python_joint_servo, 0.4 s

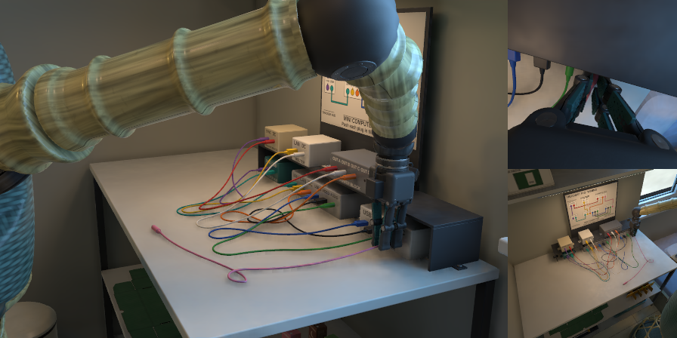R joints 129 59 33 99 -73 -66 48, 718 -487 44, -1 0 -100, -37 -93 0, 10. Torso joints 561. Camera -192 -1020 464, 68 69 -26, 71 -71 -1
arm.servo_j([2.246, 1.031, 0.575, 1.734, -1.279, -1.153, 0.845])
arm.gripper.move(0.010)
torso.move(0.561)

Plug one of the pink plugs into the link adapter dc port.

arm.servo_j([2.237, 1.021, 0.577, 1.719, -1.279, -1.146, 0.840])
arm.gripper.move(0.006)
